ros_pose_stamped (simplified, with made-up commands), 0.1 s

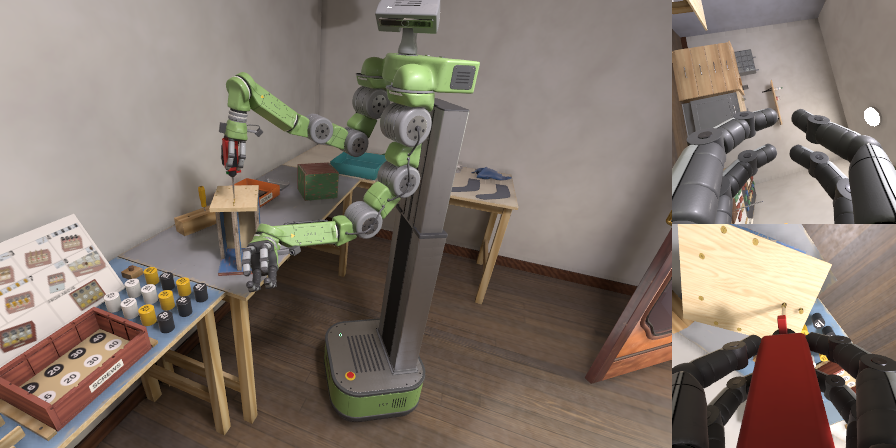R 606 -7 1231, 20 7 -98, -33 94 0, 34, tips 17 -25 145, 18 25 145, -18 26 146, -18 -23 145. L 503 562 1173, 8 97 21, 17 -22 96, 11, tips 18 14 147, 18 -14 146, -18 -14 147, -18 14 146. Base. Camera 459 1170 1620, -17 -87 -47, -98 16 5
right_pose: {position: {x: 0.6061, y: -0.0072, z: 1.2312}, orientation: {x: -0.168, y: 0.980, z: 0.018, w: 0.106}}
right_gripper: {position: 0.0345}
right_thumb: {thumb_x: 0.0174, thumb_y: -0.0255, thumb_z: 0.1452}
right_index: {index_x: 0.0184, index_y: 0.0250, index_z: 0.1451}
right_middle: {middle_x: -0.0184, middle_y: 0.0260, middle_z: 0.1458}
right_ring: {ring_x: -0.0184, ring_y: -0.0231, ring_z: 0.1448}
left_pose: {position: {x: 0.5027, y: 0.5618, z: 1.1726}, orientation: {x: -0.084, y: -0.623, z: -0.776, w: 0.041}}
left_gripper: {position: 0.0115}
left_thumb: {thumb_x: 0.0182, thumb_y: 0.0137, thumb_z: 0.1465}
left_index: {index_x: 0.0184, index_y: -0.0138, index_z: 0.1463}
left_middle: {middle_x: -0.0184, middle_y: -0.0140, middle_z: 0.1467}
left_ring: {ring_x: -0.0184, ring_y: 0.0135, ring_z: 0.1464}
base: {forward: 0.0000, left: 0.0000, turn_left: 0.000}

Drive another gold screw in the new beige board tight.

right_pose: {position: {x: 0.6057, y: -0.0072, z: 1.2071}, orientation: {x: -0.169, y: 0.980, z: 0.018, w: 0.101}}
right_gripper: {position: 0.0196}
right_thumb: {thumb_x: 0.0184, thumb_y: 0.0144, thumb_z: 0.1243}
right_index: {index_x: 0.0184, index_y: -0.0272, index_z: 0.1114}
right_middle: {middle_x: -0.0184, middle_y: -0.0276, middle_z: 0.1106}
right_ring: {ring_x: -0.0184, ring_y: 0.0271, ring_z: 0.1115}
left_pose: {position: {x: 0.5037, y: 0.5618, z: 1.1720}, orientation: {x: -0.085, y: -0.623, z: -0.776, w: 0.042}}
left_gripper: {position: 0.0117}
left_thumb: {thumb_x: 0.0182, thumb_y: 0.0140, thumb_z: 0.1463}
left_index: {index_x: 0.0184, index_y: -0.0137, index_z: 0.1463}
left_middle: {middle_x: -0.0184, middle_y: -0.0145, middle_z: 0.1464}
left_ring: {ring_x: -0.0184, ring_y: 0.0138, ring_z: 0.1465}
base: {forward: -0.0002, left: 0.0000, turn_left: 0.000}
